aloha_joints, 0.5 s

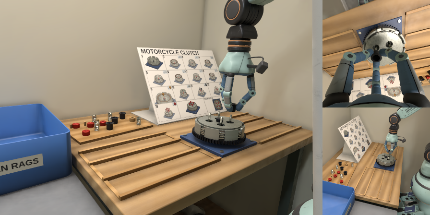R joints 1 -14 135 0 48 -54, 263 -2 113, 0 0 -100, 59 81 0, 16, tips 0 -16 146, 14 8 146, -14 8 146. Torso joints 166. Base. Camera -197 486 258, 85 -47 -24, -48 -88 4
[0.011, -0.242, 2.354, 0.007, 0.840, -0.951, 0.12, 0.000, -0.016, 0.146, 0.014, 0.008, 0.146, -0.014, 0.008, 0.146, 0.166, 0.000, 0.000, 0.000]

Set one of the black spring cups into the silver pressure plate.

[0.013, -0.223, 2.364, 0.007, 0.812, -0.954, 0.01, 0.000, -0.012, 0.144, 0.008, 0.005, 0.144, -0.009, 0.005, 0.144, 0.166, 0.000, 0.000, 0.000]
